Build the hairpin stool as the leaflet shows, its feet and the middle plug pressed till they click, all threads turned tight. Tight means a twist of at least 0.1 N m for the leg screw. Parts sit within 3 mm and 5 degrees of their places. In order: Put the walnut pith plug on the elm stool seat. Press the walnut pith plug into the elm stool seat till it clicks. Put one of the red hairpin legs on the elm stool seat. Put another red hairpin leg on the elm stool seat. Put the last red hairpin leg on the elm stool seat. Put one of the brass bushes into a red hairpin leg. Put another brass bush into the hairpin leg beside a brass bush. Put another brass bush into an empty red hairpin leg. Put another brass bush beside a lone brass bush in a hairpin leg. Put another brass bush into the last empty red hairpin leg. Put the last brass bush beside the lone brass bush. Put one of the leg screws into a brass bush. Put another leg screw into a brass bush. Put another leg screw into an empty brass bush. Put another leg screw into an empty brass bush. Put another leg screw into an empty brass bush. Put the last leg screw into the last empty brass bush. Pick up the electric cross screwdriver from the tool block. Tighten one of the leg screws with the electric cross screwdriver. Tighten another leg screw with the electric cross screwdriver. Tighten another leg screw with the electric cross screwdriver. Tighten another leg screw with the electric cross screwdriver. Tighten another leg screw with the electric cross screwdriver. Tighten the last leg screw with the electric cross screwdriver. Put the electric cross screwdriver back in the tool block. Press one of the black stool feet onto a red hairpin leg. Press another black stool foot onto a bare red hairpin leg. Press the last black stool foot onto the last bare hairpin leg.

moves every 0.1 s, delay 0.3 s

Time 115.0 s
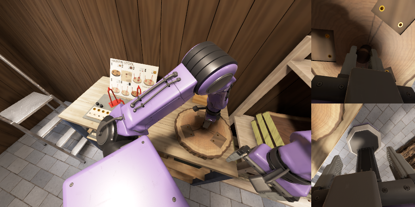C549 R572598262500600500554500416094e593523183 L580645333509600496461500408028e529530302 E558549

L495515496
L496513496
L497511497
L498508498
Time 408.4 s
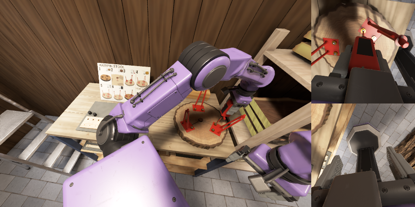C549 R572598262500600500554500416094e593524183 L601613338500600500481500402046e528531307 E558549

hold
hold
hold
hold
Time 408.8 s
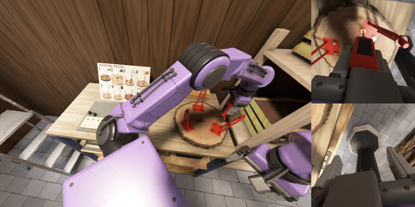C549 R572598262500600500554500416094e593524183 L601613338500600500481500402046e528530307 E558549

hold
hold
hold
hold
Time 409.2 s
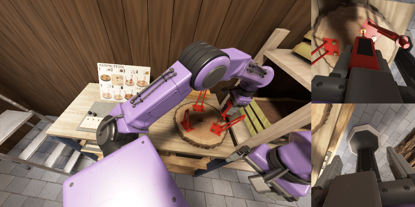C549 R572598262500600500554500416094e593524183 L601613338501600500481500402046e528530307 E558549

L500507500
hold
hold
hold
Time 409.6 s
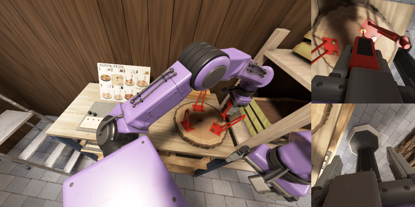C549 R572598262500600500554500416094e593524183 L601613338501600500483500401046e528530307 E558549

L499504500
L499502500
L499500500500500501500
L499500500500497501500
L499499500500494501500
L499498500500493500500
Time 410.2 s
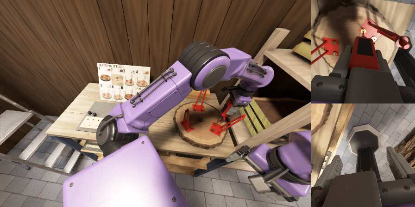C549 R572598262500600500554500416094e593523183 L600613338500600500482500402046e527530307 E558549

L499496499500494500500
L499492499
L495483497500500501500
L488474495
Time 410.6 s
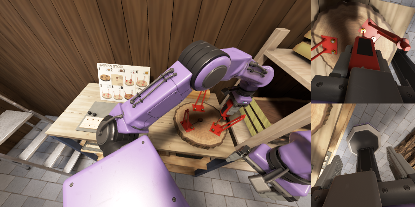C549 R572598262500600500554500416094e592523183 L600613338500600500490500401046e527530306 E558549

L471472488500503500500
L454476481500505500500
L443482477500506500500
L442487476499506501500
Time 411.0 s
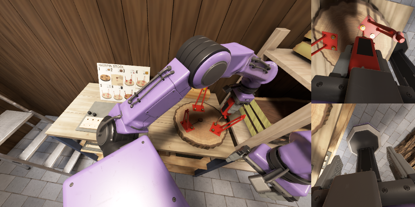C549 R572598262500600500554500416094e592523183 L596606336500600500489500401046e523524304 E558549

L452493480499505501500
L465499486
L480501492500502501500
hold
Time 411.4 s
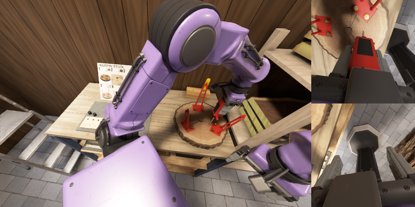C549 R572598262500600500554500416094e593524183 L578601329500600500482500402046e509511298 E558549

hold
hold
hold
B500500497
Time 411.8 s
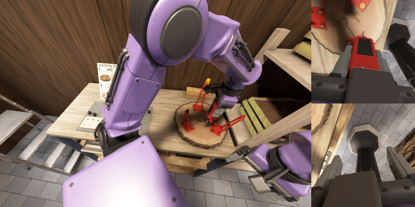C549 R572598262500600500554500416094e592524183 L573601326499600500480500402046e504508296 E558549

B500500489
B500500476
L501499498 B500500463
R501500498 B500500451
R501500497 B500500441
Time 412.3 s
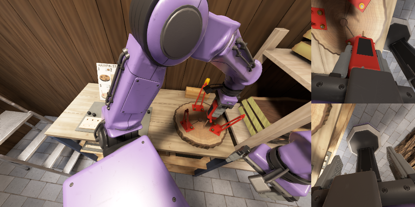C549 R572598262500600500554500416094e592523181 L573601326499600500480500402046e506508296 E558549

L501499498 B500500433
B500500427
B500500423
B500500421
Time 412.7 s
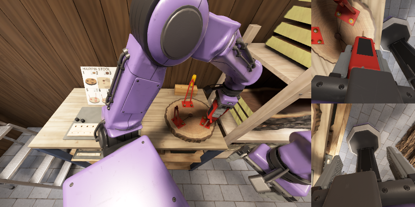C549 R572598262500600500554500416094e591524180 L573602326499600500480500402046e507508295 E558549

B500500421
B500500423
B500500427
B500500433
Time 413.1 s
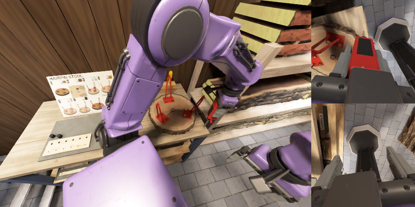C549 R572598261500600500554500416094e593524182 L573602326499600500480500402046e505508296 E558549

B500500442
B500500452
L499499501500500499500 B500500464
R499500501 L498499501 B500500476
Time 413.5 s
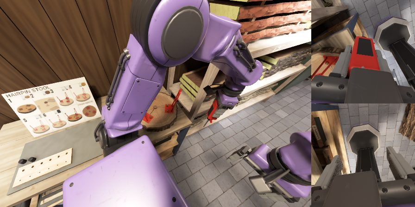C549 R572598262500600500554500416094e592524183 L573602326499600500480500402046e505508296 E558549

B500500489
L498499501
hold
R499499501 L499499501
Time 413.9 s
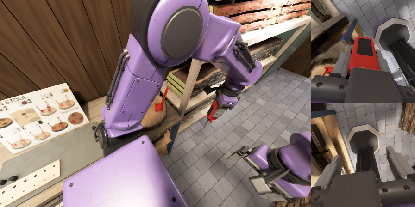C549 R572598262500600500554500416094e592524183 L573602326500600500480500402046e504508296 E558549

hold
hold
hold
L493488504500499500500
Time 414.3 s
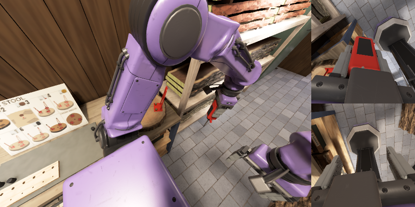C549 R572598262500600500554500416094e593524182 L573602326500600500480500402046e504508296 E558549

L485479511500498500500
L470475524500495500500
L456479535500493500500
L445484545500491500500
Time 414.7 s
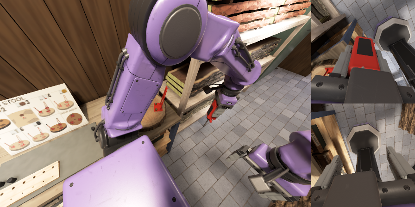C549 R572598262500600500554500416094e592523183 L571600327500600500481500402046e502507296 E558549

L441489548500491500500e470492503
L442492544500491501500e494495479
L446493537500492501500e511498465
L446492532501492501500e517500465
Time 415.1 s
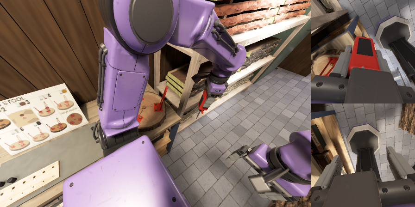C549 R572598262500600500554500416094e593524183 L559593337500600500488500401046e493504298 E558549

L440493530501492500500e513502474
L430494529501492500500e507501482
L424495527500492500500e503501489
L421495523500492501500e499500495
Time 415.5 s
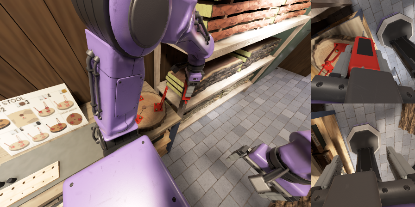C549 R572598262500600500554500416094e593523183 L539591351500600499498499400046e492503290 E558549

L421496519500491501500e500500499
L421496516501491501500e505501503
L421497515501491501500e515505510
L422496517500491501500e522509520
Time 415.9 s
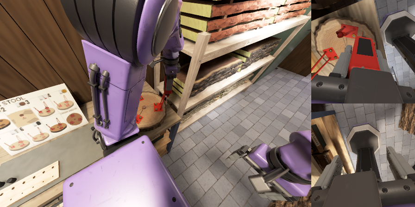C549 R572598262500600500554500416094e593523182 L514590361501600499508499400046e494503286 E558549

L423496523500491501500e523512535
L426496531500490502500e510511546
L429496540501490502500e491509554
L434496547501490502500e475509557
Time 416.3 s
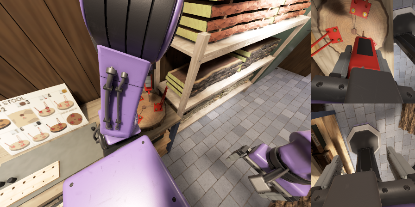C549 R572598262500600500554500416094e593523183 L482589368501600499521499402046e498505293 E558549

L441497553501491501500e467512559
L448499558501491501500e465517559
L456503560501491501500e464524557
L464507561501492501500e465530554
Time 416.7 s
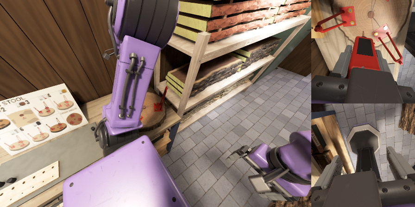C549 R572598262500600500554500416094e592523183 L461588379501600499531499405046e495507307 E558549

L471511561501493501500e465535551
L476514559501494501500e466540547
L479516555501494501500e467544543
L483518550501494500500
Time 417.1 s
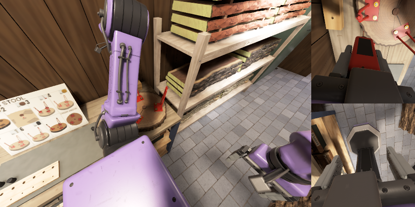C549 R572598262500600500554500416094e593523182 L444589399501600499541499409046e482515327 E558549

L486519545501495500500
L490520536
L493521524501498500500
L497519512
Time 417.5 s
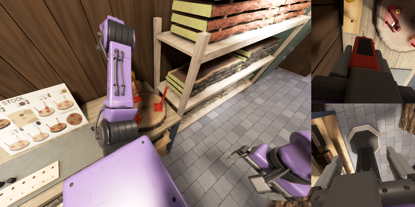C549 R572598262500600500554500416094e593523182 L436594419500600498548498412046e470530343 E558549

L500511504501499500500
hold
hold
hold
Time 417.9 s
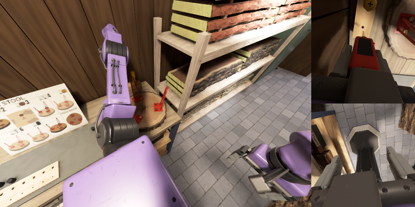C549 R572598262500600500554500416094e593523182 L433602428500600498550499414046e461544350 E558549

L500499500
hold
hold
L502504499
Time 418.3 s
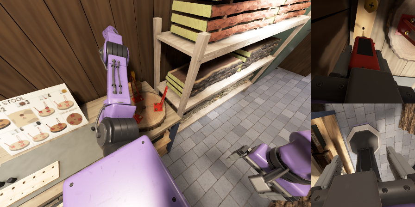C549 R572598262500600500554500416094e593523183 L433604429500600499551499414046e461545351 E558549

L503509499501500501500
L502511500
L501509500
L501507500
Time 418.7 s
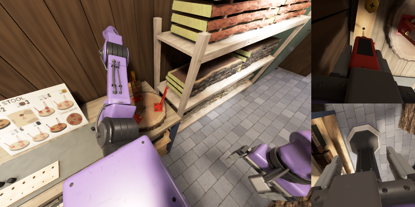C549 R572598262500600500554500416094e593523183 L433605429500600499551499414046e462545351 E558549

L500506499
L500505499
L500505499
L501503499
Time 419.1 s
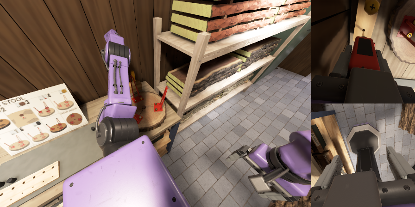C549 R572598262500600500554500416094e593523182 L433609429499600500551500414046e463545351 E558549

hold
hold
hold
hold
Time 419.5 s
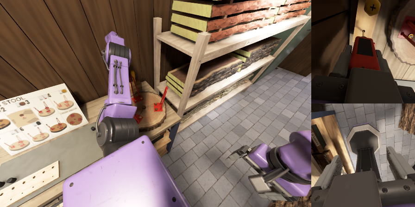C549 R572598262500600500554500416094e593523183 L433611429499600500551500414046e463546351 E558549

hold
hold
L501498498
hold
hold
L500497499
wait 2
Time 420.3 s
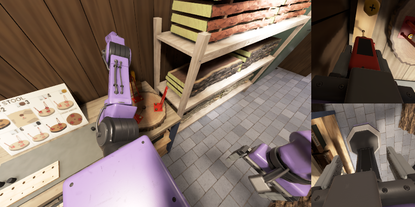C549 R572598262500600500554500416094e593523183 L434611429499600500551500414046e464545351 E558549

L500511500
L500523500
L500530499
L500528499
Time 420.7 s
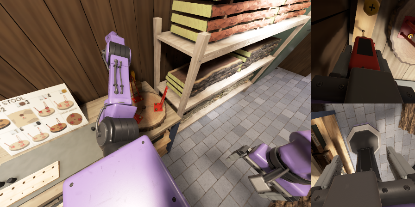C549 R572598262500600500554500416094e593523183 L434611429499600500551500414046e463545351 E558549

L500522499
L500516499
L500508499
L500503499
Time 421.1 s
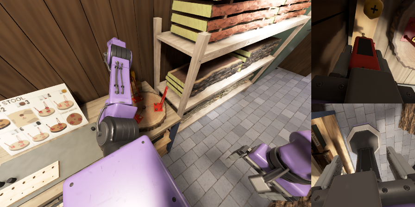C549 R572598262500600500554500416094e593523182 L434621429499600500551500414046e464549352 E558549

hold
hold
hold
L500499499500500500516
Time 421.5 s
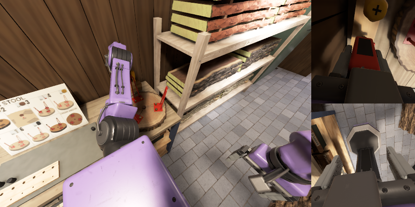C549 R572598262500600500554500416094e593523183 L433625429499600500551500414046e464550353 E558549

hold
hold
hold
L500499500
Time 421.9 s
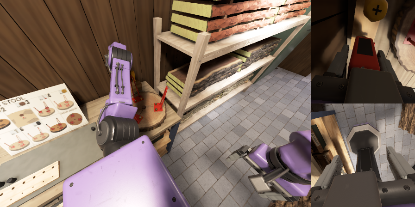C549 R572598262500600500554500416094e593523183 L433625429499600500551500414062e464550353 E558549

L500496500
L500491500
L500482499
L500474499
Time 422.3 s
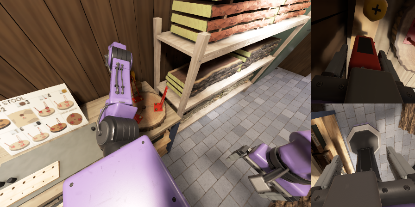C549 R572598262500600500554500416094e593523183 L433624429499600500551500414062e464550353 E558549

L501466500
L500463500
L500464500
L500467499
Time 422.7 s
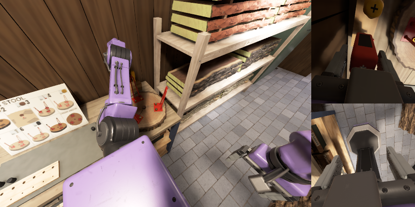C549 R572598262500600500554500416094e593523183 L434616429499600500551500414062e463547352 E558549

L500469498500499500500
L500471495500497500500
L501479487500492500500
L501490476500486500486
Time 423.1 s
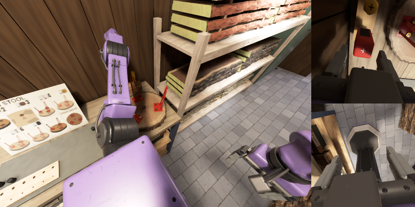C549 R572598262500600500554500416094e593523183 L434604429499600500551500414062e462543350 E558549

L500499467500480500500e526466482
L500505460500476500476
L499510456500474500500
L500514454500472500500
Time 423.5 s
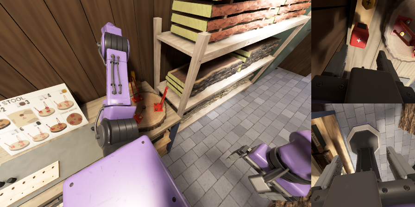C549 R572598262500600500554500416094e593523183 L434599422500600500563500422062e467533345 E558549

L499517453499472500500
L500519454499472500500
L500520457499474500500
L500520462500477500500
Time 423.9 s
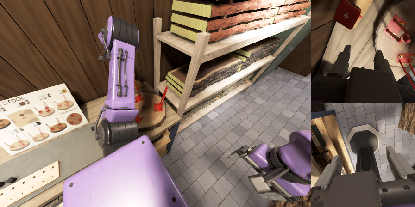C549 R572598262500600500554500416094e593523183 L434603409499600501582501443038e474526340 E558549

L500518470500482500500e514497494
L500516478500487499500e511500498
L500511487499492499500e506501500
hold
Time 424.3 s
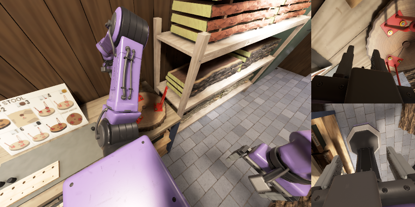C549 R572598262500600500554500416094e593523183 L434610393499600501597501474038e483520334 E558549

hold
hold
hold
hold
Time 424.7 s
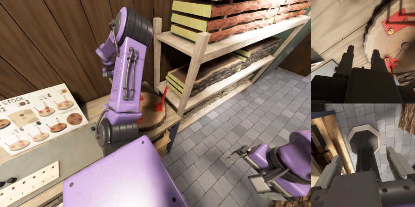C549 R572598262500600500554500416094e593523183 L434613390500600500598500481038e485521334 E558549

hold
L500500501
hold
L500500501
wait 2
B500500502
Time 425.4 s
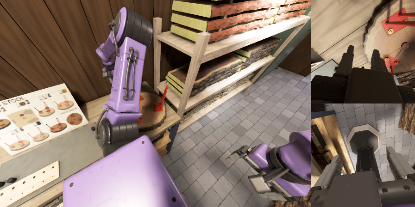C549 R572598262500600500554500416094e593523183 L434613390500600500598500481038e484521334 E558549

B500500508
L500500500 B500500518
B500500529
L498501500 B500500539
R499500501 B500500547
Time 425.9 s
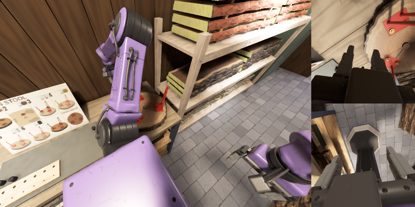C549 R572598262500600500554500416094e592523183 L434613390500600500598500481038e484521334 E558549

B500500555
B500500562
L499499499 B500500569
R499500500 B500500574
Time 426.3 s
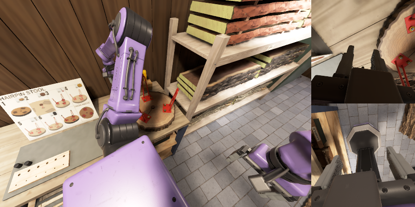C549 R572598262500600500554500416094e592523181 L434613390500600500598500481038e486521334 E558549

B500500578
L499500500 B500500581
B500500583
R500499500 B500500584
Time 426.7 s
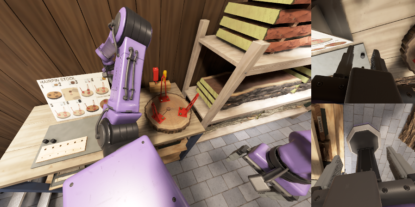C549 R572598262500600500554500416094e593523183 L433613390500600500598500481038e484521334 E558549

B500500583
B500500582
B500500580
B500500576
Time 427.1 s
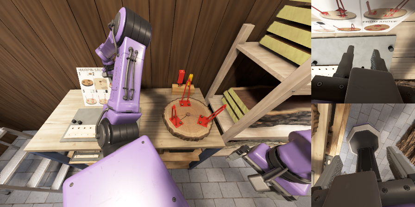C549 R572598262500600500554500416094e593523183 L433613390500600500598500481038e484521334 E558549

B500500570
B500500564
B500500557
B500500550
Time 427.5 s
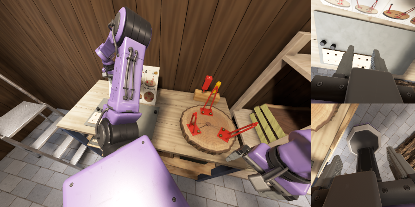C549 R572598262500600500554500416094e593523183 L433613390500600500598500481038e484521334 E558549

B500500541
R501500499 L501500500 B500500532
L502500500 B500500522
B500500512
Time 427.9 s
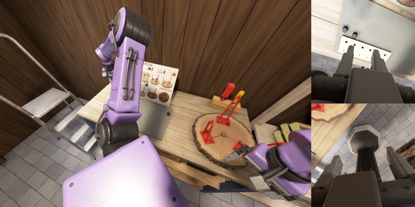C549 R572598262500600500554500416094e593523183 L433613390500600500598500481038e484521334 E558549

R501500498 L502499500
hold
hold
hold
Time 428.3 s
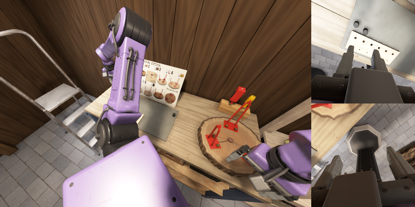C549 R572598262500600500554500416094e593523183 L434614390500600500598500481038e484521334 E558549

L500500500
hold
hold
L496516502500495500500
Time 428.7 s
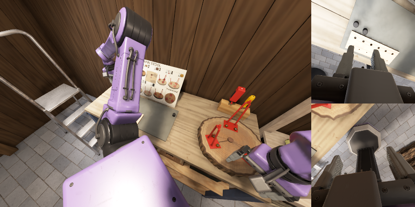C549 R572598262500600500554500416094e593523183 L434613390500600500598500481038e484521334 E558549

L491533505500490500500
L486553508500485500500
L484563511500482500500
L484565510500483500500e483538530
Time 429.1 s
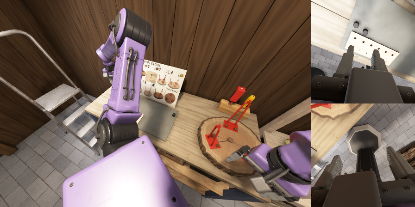C549 R572598262500600500554500416094e592524183 L433618391500600500599500486038e483523337 E558549

L487559508500485500500
L491547504501490501500
L496535502501494501500
L498520500
